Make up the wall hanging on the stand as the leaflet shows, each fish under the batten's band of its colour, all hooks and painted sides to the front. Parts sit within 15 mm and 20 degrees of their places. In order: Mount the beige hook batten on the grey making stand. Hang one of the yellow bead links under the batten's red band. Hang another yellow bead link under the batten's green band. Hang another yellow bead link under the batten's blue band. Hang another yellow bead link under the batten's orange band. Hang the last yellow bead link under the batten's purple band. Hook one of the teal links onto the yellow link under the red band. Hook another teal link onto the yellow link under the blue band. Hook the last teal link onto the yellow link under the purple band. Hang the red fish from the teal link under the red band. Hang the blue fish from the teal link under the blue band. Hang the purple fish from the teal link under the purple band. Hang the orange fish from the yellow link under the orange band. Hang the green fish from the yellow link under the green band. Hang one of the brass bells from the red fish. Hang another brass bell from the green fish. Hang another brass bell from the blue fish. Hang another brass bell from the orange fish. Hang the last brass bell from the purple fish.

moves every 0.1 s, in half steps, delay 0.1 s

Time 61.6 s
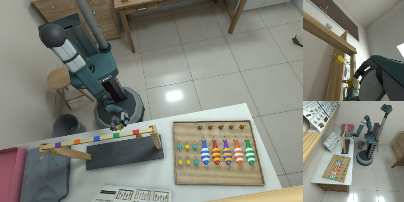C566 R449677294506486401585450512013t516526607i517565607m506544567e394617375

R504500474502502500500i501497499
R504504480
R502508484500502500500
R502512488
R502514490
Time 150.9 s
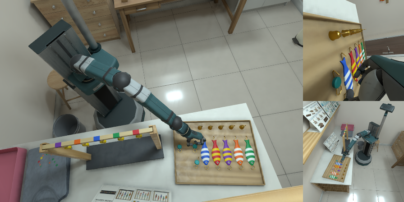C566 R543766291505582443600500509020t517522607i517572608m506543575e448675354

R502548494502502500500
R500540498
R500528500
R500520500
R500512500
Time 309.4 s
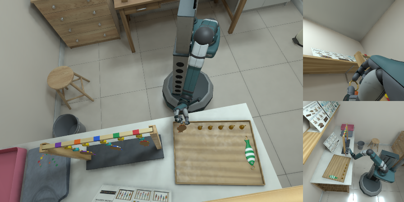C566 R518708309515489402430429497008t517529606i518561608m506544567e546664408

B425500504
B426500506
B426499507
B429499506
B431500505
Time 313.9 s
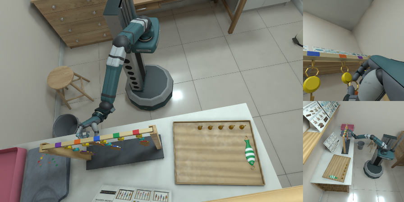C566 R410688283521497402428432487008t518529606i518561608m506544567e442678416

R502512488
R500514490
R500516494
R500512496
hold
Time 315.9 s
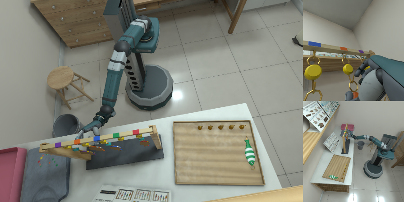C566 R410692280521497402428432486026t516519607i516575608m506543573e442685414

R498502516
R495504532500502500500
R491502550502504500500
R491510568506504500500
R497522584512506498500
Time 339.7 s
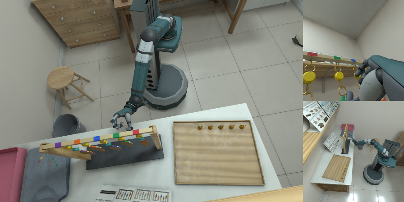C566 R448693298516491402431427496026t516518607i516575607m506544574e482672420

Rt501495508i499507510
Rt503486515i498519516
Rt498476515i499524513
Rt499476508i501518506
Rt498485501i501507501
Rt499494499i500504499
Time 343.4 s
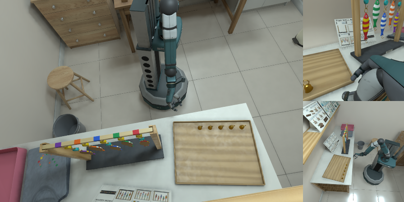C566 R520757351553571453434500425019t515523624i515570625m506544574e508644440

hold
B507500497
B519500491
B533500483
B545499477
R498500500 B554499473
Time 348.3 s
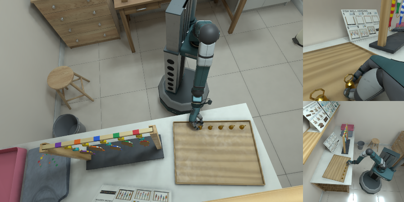C566 R554774323546571446424500435008t515531624i515563625m507544567e554658404

R500464500t501508498m500500497
R498446500m500500497
R480436492502502504500m500501498
R452432479506504508500i501493498
R426444471508504510500
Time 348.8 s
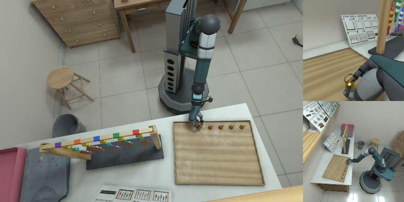C566 R551762321544572446423499436008t515531624i515563625m507545563e554651411

R409468468510506512500
R397486468510506514500t500507498
R388496470512506514500
R386498474512506514500
R386500480512506512500
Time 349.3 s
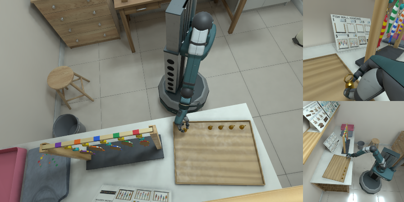C566 R525756314533581452420497440008t515531624i515563625m507545563e546649414

R386500486512506512500
R384502490512506512500
R384502494512506510500
R384500498512506510500
R384500500512504510500
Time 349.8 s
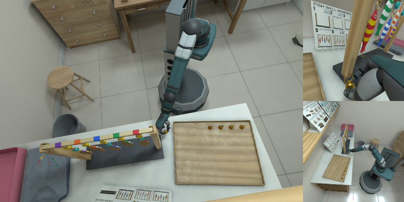C566 R498757312523588460418496443008t515531624i515563625m507545563e535655412

R386502500512504510500
R394502494510502508500
R410500484508500506500
R436500475506498504500
R465500467504498502500
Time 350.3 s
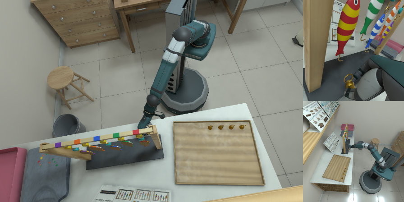C566 R469757310516594470417496444008t515531624i515563625m507545563e524665410

R486500472502498502500
R496498486
hold
R500498500
hold
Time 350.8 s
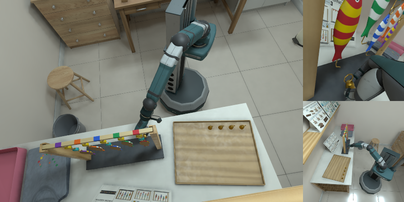C566 R465757306516594471418496443008t515531624i515563625m507545563e522671407

R502500488498500500500
R505500470498500498500
R507502462498500496500
R507502466
R504502474
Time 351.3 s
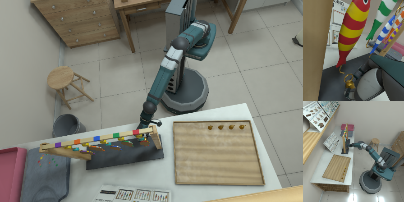C566 R466757300517594470418497443008t515531624i515563625m507545563e521675404

R502506480498498500500
R502510482
R500512486
R500514490
R498516494
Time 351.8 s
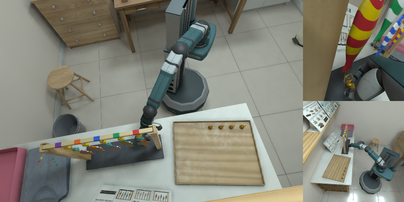C566 R467759295518594470418497442008t515531624i515563625m507545563e521681401

R498514496
hold
hold
hold
hold
Rt501504499i501496499
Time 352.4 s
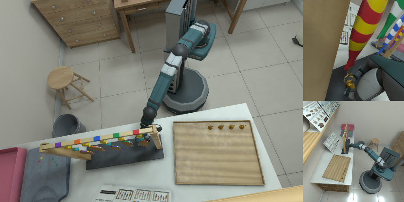C566 R466762294518594469418497442009t515530624i515563625m507545563e521683400

Rt500499500i500499500
Rt500498500i500502500
Rt500496500i500504500
Rt500491500i500510500m500500502
Rm500501504
Rm500498507
Rm500498508
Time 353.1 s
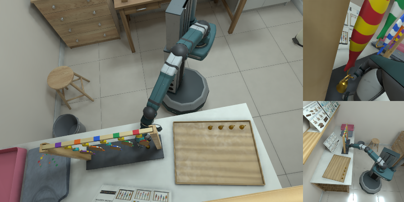C566 R466762294518594469418497442021t515522624i515572625m507545565e521683400

Rm500499507
hold
R500494502
R498484504502500500500
R494470510
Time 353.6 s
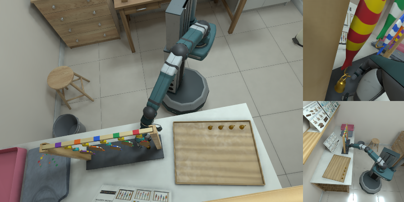C566 R466761294518594470418497442024t515520624i515574625m507544574e521683400

R490452516500502500500
R499442530498504500500
R517436550494506498500
R539450567492510496500
R561476577488510492500
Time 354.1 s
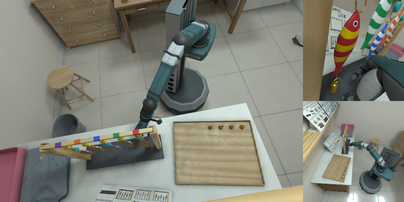C566 R467749301517593467417496445024t515520624i515574625m507544574e523670406

R573500579488510492500
R579514579488510490500
R579520579486510490500
R577522581486508490500
R575522581486508490500
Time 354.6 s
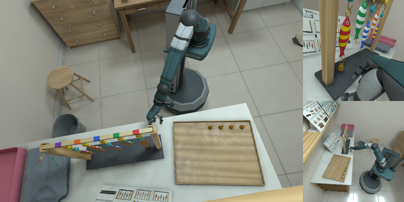C566 R487749323520586453411495454024t515520624i515574625m507544574e533650420

R577520583486508490500
R575520581486508490500
R571522581486508490500
R563522577488506490500
R557518567490506490500
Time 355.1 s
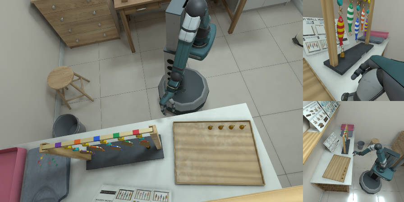C566 R506753344523577440408497461024t515520624i515574625m507544574e540641428

R547514555492504492500
R535512543492504494500
R524508528
hold
R504502502500500498500
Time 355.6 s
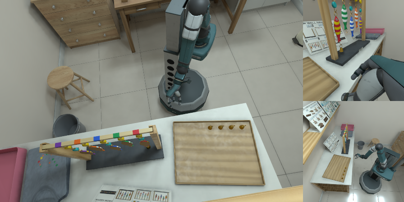C566 R516756355525571434407499464024t515520624i515574625m507544574e543639431

hold
hold
B503500500
B513500500
B527500500
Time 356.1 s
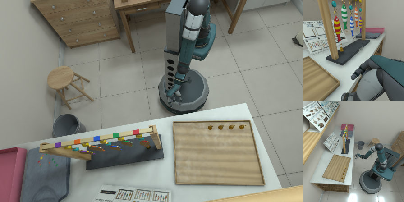C566 R517756355525571434407500464024t515520624i515574625m507544574e543639430

B540500498
B550500498
B557500498
B562500498
B563500499
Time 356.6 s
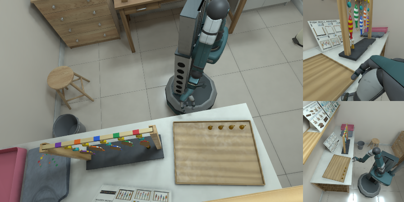C566 R539756345525571434407500464024t515520624i515574625m507544574e563639422

B559500499
B551500500
B542500500
B530500500
B516500500
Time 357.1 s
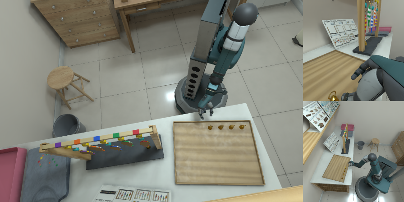C566 R564756334525571434407500464024t515520624i515574625m507544574e589639410

hold
hold
hold
hold
hold
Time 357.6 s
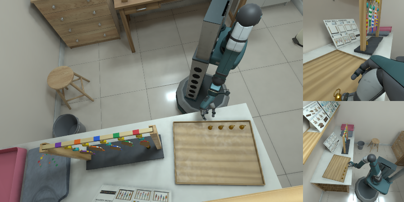C566 R566756333525571434406500465024t515520624i515574625m507544574e593639409

hold
R506502482502496500500 B500500500
R513506466504492502500
R513512466504492502500
R510514474502494502500
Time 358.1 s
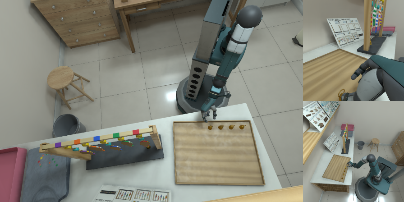C566 R568757329527572436408500461024t515520624i515574625m507544574e593640407

R506508486
hold
R502498500500500500500
hold
R500504498
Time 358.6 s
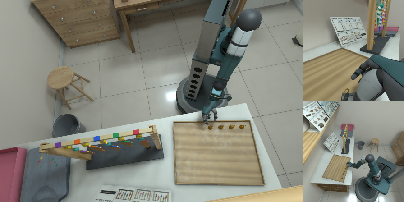C566 R569759326528573438409500459024t515520624i515574625m507544574e593642404

R504518490500498500500
R508534484502496500500
R508548484
R506552488500498500500
R504544494
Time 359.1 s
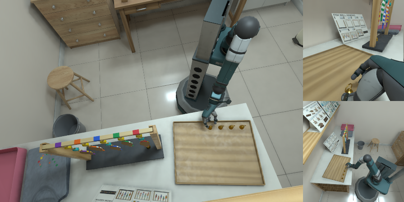C566 R570767323529574439410500457024t515520624i515574625m507544574e591646398

R502532498
R500522500
R500518500
R500510500
hold
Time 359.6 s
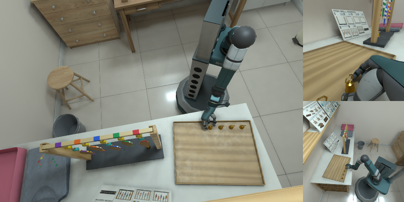C566 R570774323529573439410500457024t515520624i515574625m507544574e589652391

hold
Rt500505500i500495500
hold
Ri500495500
Rt500504500i500495500
Ri500495500
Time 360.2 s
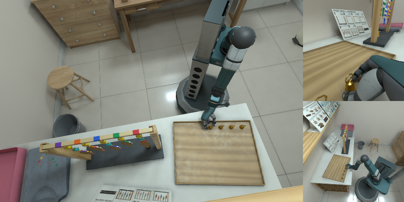C566 R571774323529573439410500457017t515524624i515569626m507544574e589653391

Rt500503500i500495500
Rt500504500i500494500
Rt500504500i500494500
Rt500504500i500496500
Rt500503499i501496498
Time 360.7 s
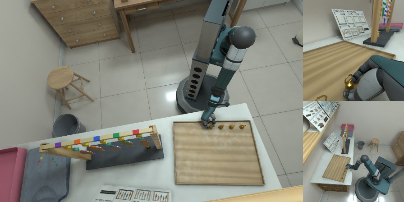C566 R570774323529573439410500457010t515528624i515562626m507544574e589653391

Rt500507498i501492497m500500498
Rt501510497i502489496m500500497
Ri502490497m500500497
Rt501511497m500500497
Rm500500497
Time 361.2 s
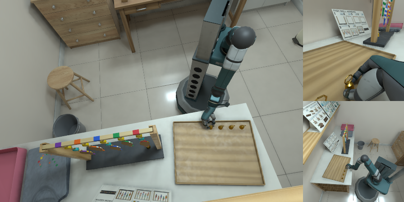C566 R571774323529573439410500457008t515529624i516561625m507544571e589653391

Rm500500497
hold
Rt501509498i501490497m500500497
R500492500
R500480500t501508498i501491497m500500497
R500466500i501492498m500500497
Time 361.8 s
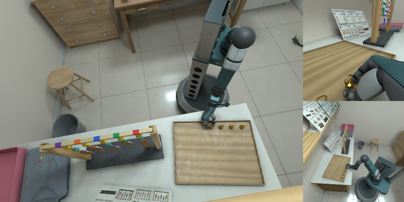C566 R571774323529573439410500457008t515529624i516561625m507544567e589652391

R498456496
R488448478m500501498
R475448458502500504500
R465458441502498506500
R459470433502498506500
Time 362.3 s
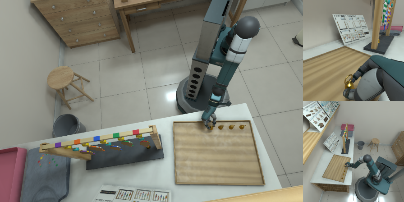C566 R569763320529573439410500457009t516529624i516561626m507545563e592646399

R461480437502500504500
R465484447502500504500
R471486460
R478490472500500502500
R488494484500500502500
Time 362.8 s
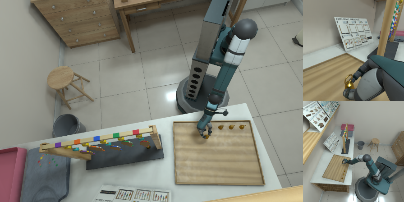C566 R558757304527576441410497456009t516529624i516561626m507545562e590648396

hold
hold
hold
B498500500
B490500500
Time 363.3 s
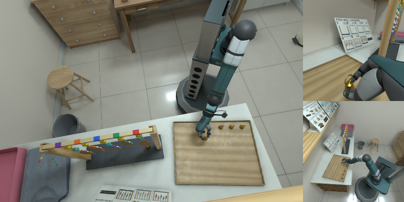C566 R557756302526576441410496456009t516529624i516561626m507545562e589648396

B479500499
B468500499
B458500499
B449500500
B442500499
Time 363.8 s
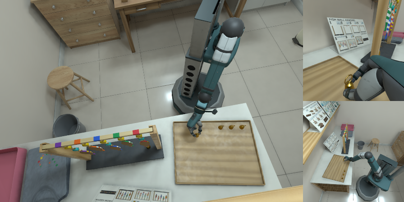C566 R545756307526576441410496456009t516529624i516561626m507545562e577648401

B436500499
B433500498
B432500498
B432500498
B434500499
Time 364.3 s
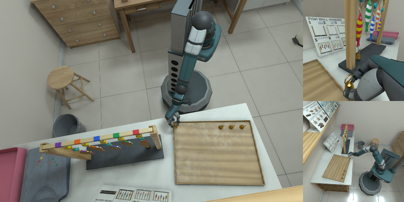C566 R510756322526576441410496457009t516529624i516561626m507545562e546648415

B438500499
R500500500 B444500499
B452500499
B461500499
B471500499
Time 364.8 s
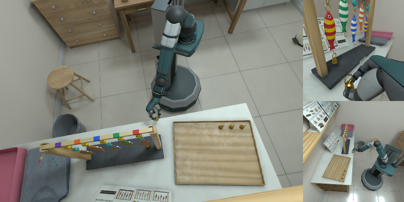C566 R484756334525576441410496457009t516529624i516561626m507545562e517649428

B482500499
hold
hold
R500498496 B500500500
R486492484
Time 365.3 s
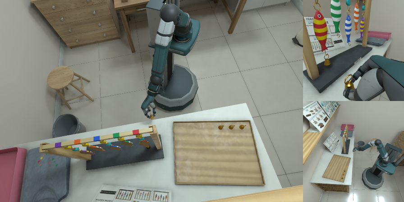C566 R476756337525576441410496457009t516529624i516561626m507545562e510649431

R471484468502500502500
R455476449504500504500
R443468437504500506500
R433464431504500506500
R429462429504500508500
